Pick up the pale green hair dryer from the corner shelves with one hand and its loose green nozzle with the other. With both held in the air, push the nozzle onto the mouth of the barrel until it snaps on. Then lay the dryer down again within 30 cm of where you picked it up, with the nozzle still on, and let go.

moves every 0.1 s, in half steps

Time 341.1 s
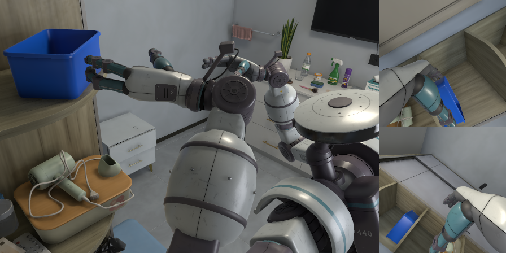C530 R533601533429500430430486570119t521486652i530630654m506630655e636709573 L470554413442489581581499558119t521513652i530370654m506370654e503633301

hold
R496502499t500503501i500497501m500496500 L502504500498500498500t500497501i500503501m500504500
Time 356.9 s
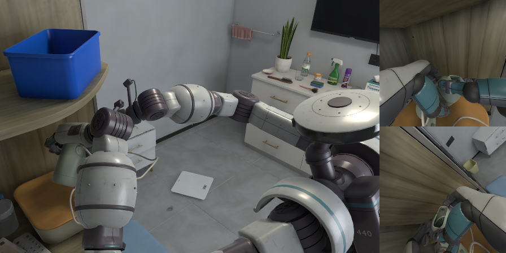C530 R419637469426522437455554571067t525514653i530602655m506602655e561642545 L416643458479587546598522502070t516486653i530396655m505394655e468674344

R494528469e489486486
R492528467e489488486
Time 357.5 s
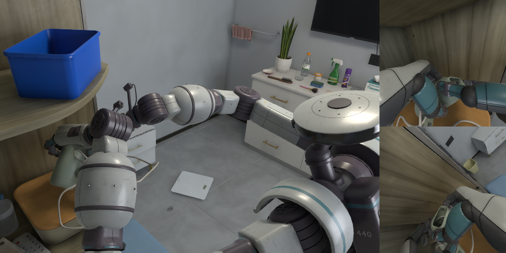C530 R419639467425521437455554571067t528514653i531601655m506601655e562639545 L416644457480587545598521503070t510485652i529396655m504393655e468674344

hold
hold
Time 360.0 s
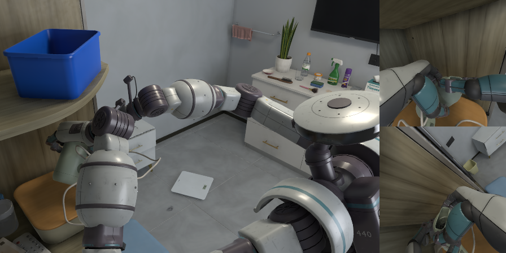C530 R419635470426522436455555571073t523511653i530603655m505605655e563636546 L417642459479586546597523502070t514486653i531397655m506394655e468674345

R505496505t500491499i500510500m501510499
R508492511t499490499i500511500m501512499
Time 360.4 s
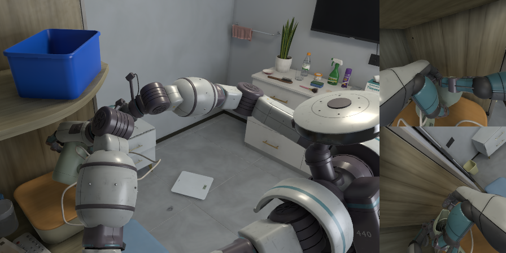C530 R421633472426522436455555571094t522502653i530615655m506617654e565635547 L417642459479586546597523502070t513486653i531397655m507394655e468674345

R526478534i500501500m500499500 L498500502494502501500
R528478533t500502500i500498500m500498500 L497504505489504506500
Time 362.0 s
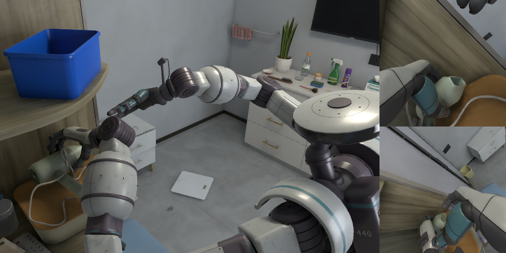C530 R444626492426522436455555571090t521503653i530613655m506613654e587634566 L404660467448585496577544454070t515486653i531397655m507395655e464675354

R505502503 L494534503494502503500
L496526503
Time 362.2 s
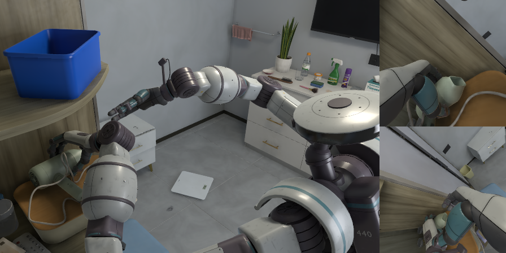C530 R445627492426522436455555571090t521503653i530613655m506613654e588635566 L403664467447585495576544453070t515486653i531397655m507395655e465676353

L498514502
L500508500
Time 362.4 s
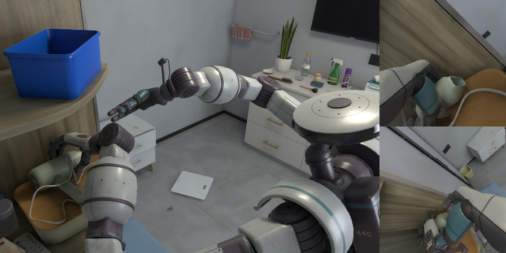C530 R444627492426522436455555571090t521503653i530613655m506613654e588635566 L403665467447585495576544453070t515486653i531397655m507395655e465677353

R502498500 L502502500
hold
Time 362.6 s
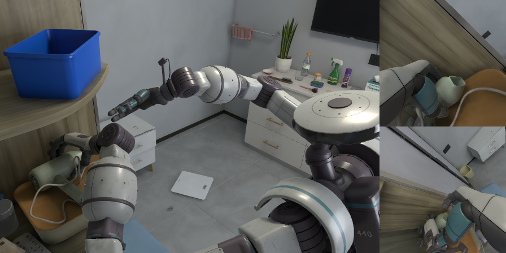C530 R445627492426522436455555571090t521503653i530613655m506613654e588635566 L403665467447585495576544453070t515486653i531397655m507394655e465677353

L500502500498500500500
hold
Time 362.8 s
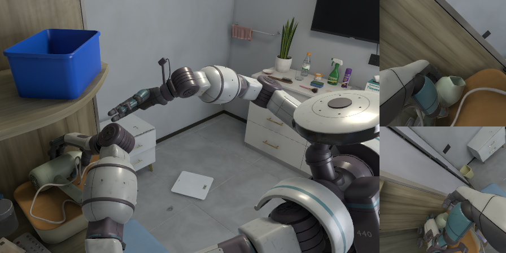C530 R445627492426522436455555571090t521503653i530613655m506613654e588635566 L403665467447585495576544453070t515486653i531397655m507394655e465677353

hold
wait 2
R498502500
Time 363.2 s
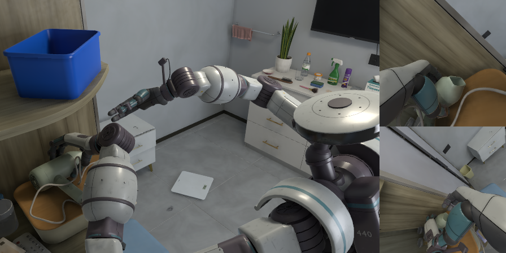C530 R445627492426522436455555571090t521503653i530613655m506613654e588635566 L403665467447585495576544453070t515486653i531397655m507394655e465677353

hold
hold
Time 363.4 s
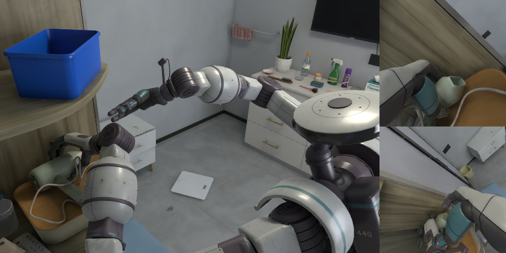C530 R445627492426522436455555571090t521503653i530613655m506613654e588635566 L403665467448585495576544453070t515486653i531397655m507395655e465677353

hold
L500498500
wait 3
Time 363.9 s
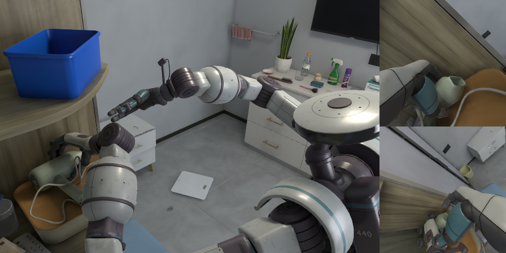C530 R444627492426522436455555571090t521503653i530613655m506613654e588635566 L403665467448585495576544453070t515486653i531397655m507395655e465677353

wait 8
L500500500500500500500t507444485i498537492m500524495
Lt503473497i499517499m500511499
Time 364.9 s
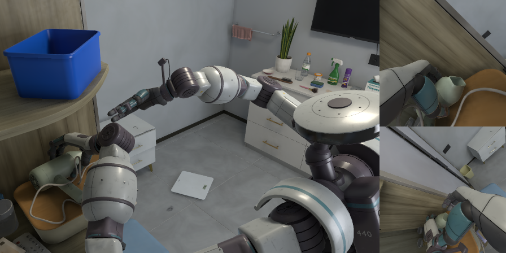C530 R444627492426522436455555571090t521503653i530613655m506613654e588635566 L403665467448585495576544453070t515486653i531397655m507395655e465677353

Lt500501500i501500500m500500501
Li500499500m500499500
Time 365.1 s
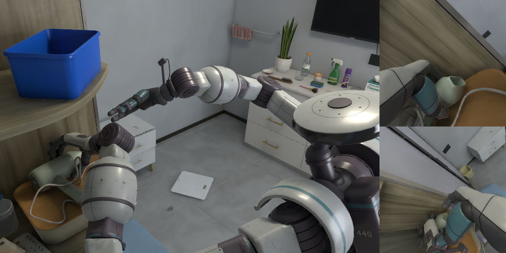C530 R444627492426522436455555571090t521503653i530613655m506613654e588635566 L403665467448585495576544453074t515489653i531396655m506394656e465677353

Li500499500
Lt500499500m500499499
Lt500500499i500499500m500498500
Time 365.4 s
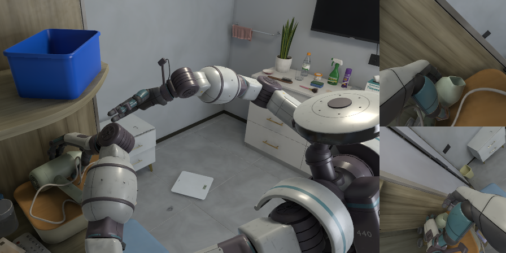C530 R444627492426522436455555571090t521503653i530613655m506613654e588635566 L403665467448585495576544453076t515490653i531394655m506392655e465677353

Lt501503500i500495500m500495500
Lt504506500i499491500m500492500
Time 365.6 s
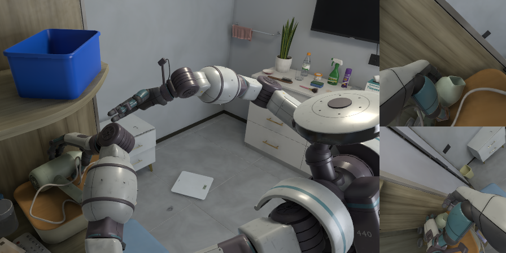C530 R444627492426522436455555571090t521503653i530613655m506613654e588635566 L403665467448585495576544453078t515490653i531393655m506391656e465677353

Lt505507500i499491500m500493499
Lt504504500m500495499
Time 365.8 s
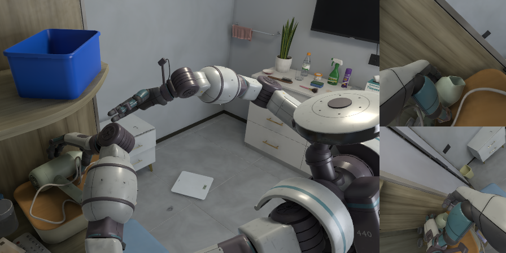C530 R445627492426522436455555571090t521503653i530613655m506613654e588635566 L403665467448585495576544453089t518495653i530386655m506385655e465677353

L502498500t503503500i499497500m499496499
L502494498t502501501i500499500m499498500
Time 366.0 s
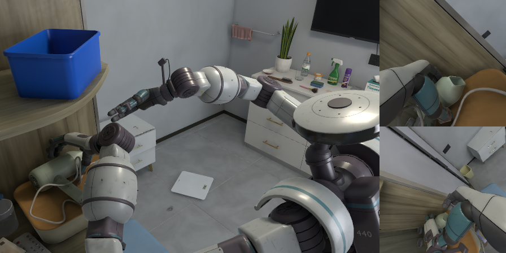C530 R444627492426522436455555571090t521503653i530613655m506613654e588635566 L403665467448585495576544453093t520497653i530384655m506383655e465677353

L506482497i500501500m500501500
L507468495i500502500m500502500
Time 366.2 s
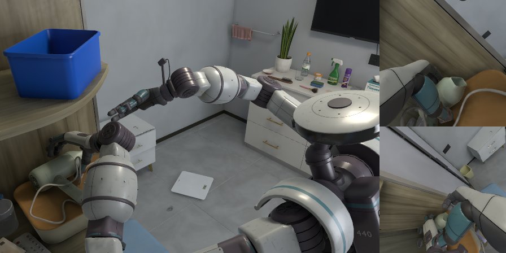C530 R444627492426522436455555571090t521503653i530613655m506613654e588635566 L403664467447585495576544453094t521497653i530384655m506382655e465676353

L511452494t500499500i500503500m500503500
L513440492i500503500m500503500
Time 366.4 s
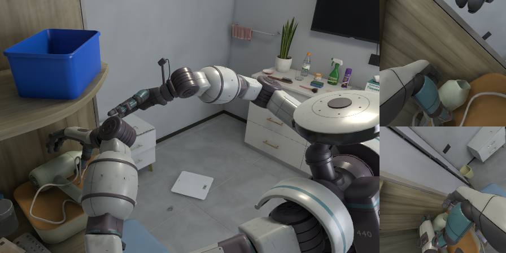C530 R444627492426522436455555571090t521503653i530613655m506613654e588635566 L404659466447585495576544453092t521497654i530385655m506384655e464675354

L519432491m500503500
L525428489m500503500
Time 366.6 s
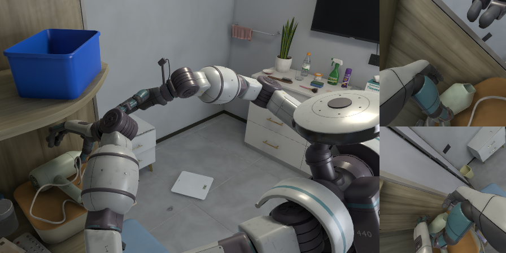C530 R444627492426522436455555571090t521503653i530613655m506613654e588635566 L407650465447585495576544453089t521496653i530387655m506386655e464673355

L536428487502502500500
L550430485
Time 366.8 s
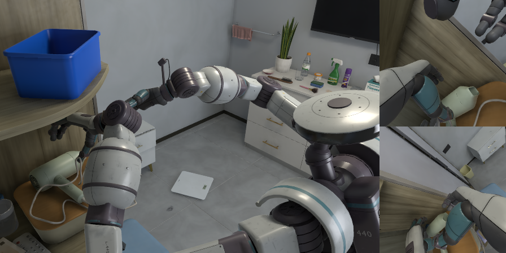C530 R444627492426522436455555571090t521503653i530613655m506613654e588635566 L411643464448585496576545453088t521496653i530387655m506387655e463670356

L567442478502504502500
L578454472502504502500
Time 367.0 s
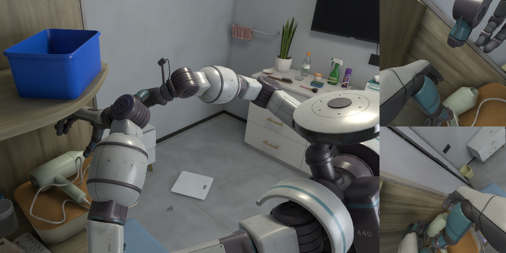C530 R444627492426522436455555571090t521503653i530613655m506613654e588635566 L418637462447584497575546452088t521496653i530387655m506388655e463668356

R502500500 L583470465502504502500
L587486462500504500500
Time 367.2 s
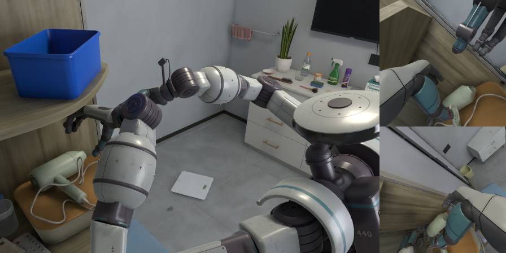C530 R445627492426522436455555571090t521503653i530613655m506613654e588635566 L425634459446584499574547451088t521496653i530387655m506388655e464666353

L584498458498504500500
L580504459
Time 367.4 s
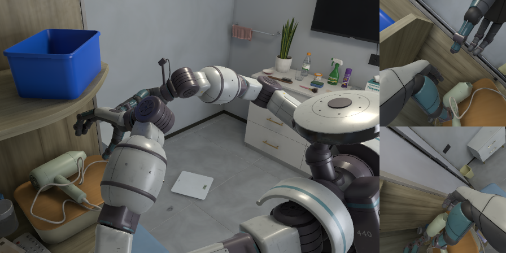C530 R445627492426522436455555571090t521503653i530613655m506613654e588635566 L436634454445584499573547450088t521496653i530387655m506388655e465664348

L563506468
L543506478500502498500
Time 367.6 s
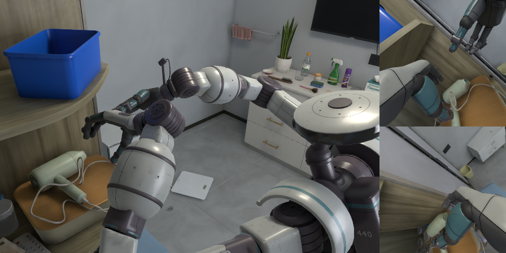C530 R445627492426522436455555571090t521503653i530613655m506613654e588635566 L441634451445583499572547450088t521496653i530387655m506388655e467663344

R498500502 L523504490
hold
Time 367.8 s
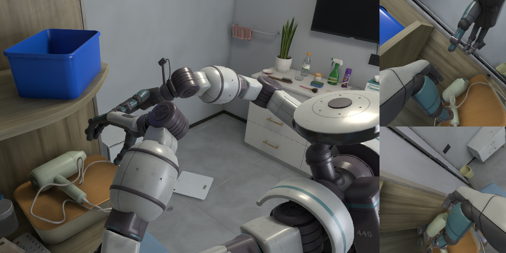C530 R445627492426522436455555571090t521503653i530613655m506613654e588635566 L444635449445584500572547449088t521496653i530387655m506388655e468663342

hold
hold
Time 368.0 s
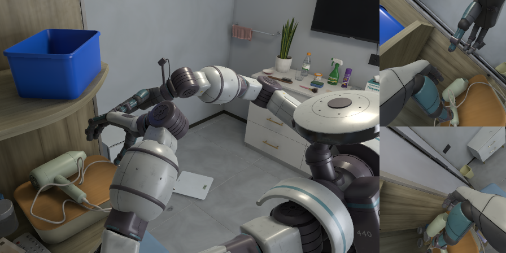C530 R445627492426522436455555571090t521503653i530613655m506613654e588635566 L444635450446584500572547449088t521496653i530387655m506388655e468663342

hold
L500500500
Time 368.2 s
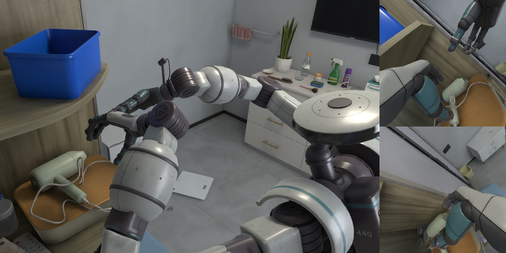C530 R445627492426522436455555571090t521503653i530613655m506613654e588635566 L444635450446584500572547449088t521496653i530387655m506388655e468663343

hold
hold
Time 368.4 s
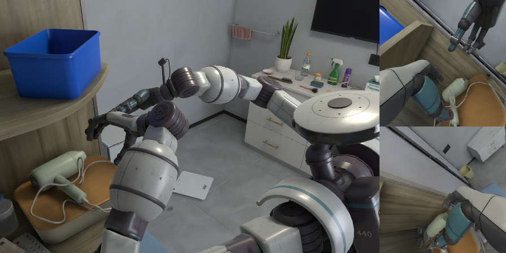C530 R445627492426522436455555571090t521503653i530613655m506613654e588635566 L444635450446584500572547449088t521496653i530387655m506388655e468663343

hold
hold
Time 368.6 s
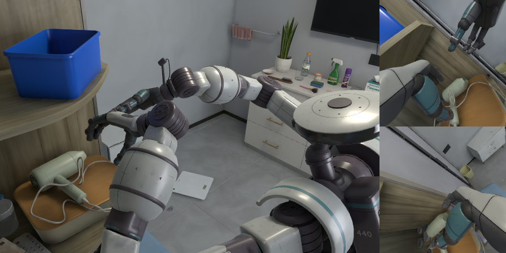C530 R445627493426522436455555571090t521503653i530613655m506613654e588635566 L444635450446584500572546449088t521496653i530387655m506388655e468663343

hold
hold
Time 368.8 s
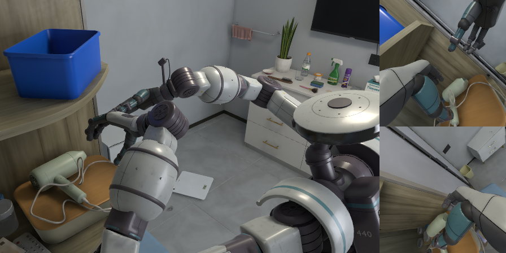C530 R445627493426522436455555571090t521503653i530613655m506613654e588635566 L444635450446584500572547449088t521496653i530387655m506388655e468663343

done
